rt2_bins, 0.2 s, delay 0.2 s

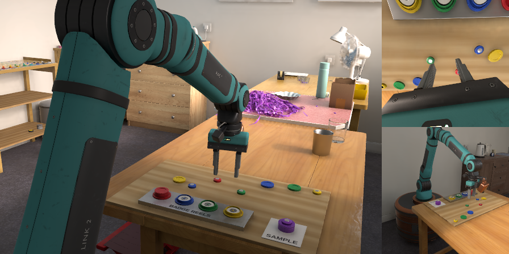R 769 -177 72, 0 1 -100, 0 100 1, 49. Camera -244 -292 508, 94 21 -29, 22 -97 3

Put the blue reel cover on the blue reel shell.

0 145 101 120 128 128 128 141
